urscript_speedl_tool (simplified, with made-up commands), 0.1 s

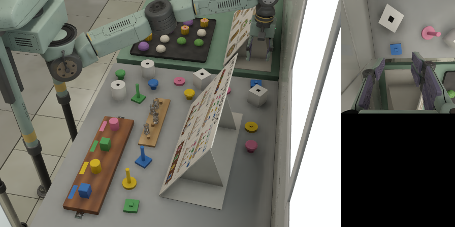R 298 932 1277, -1 100 -1, -97 -1 23, 55. Base. Camera 1081, -2 69 72, 100 2 0

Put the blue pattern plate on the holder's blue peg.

speedl(in_tool([-0.011, -0.003, 0.110, -0.05, 0.04, -0.21]), a=5)
rq_move(139)
set_base([0.000, 0.000, 0.00])
